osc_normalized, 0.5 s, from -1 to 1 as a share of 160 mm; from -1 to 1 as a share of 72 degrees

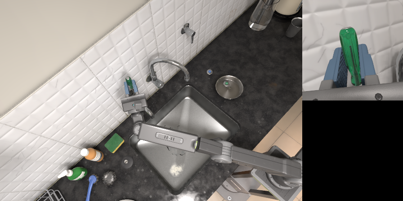R 675 244 1250, 80 -48 36, -50 -86 -4, 21. Camera 290 356 1914, 37 -17 -91, -67 -73 -14

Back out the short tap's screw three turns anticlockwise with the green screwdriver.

[0.061, 0.010, -0.099, -0.017, 0.057, 0.070, 1.00]
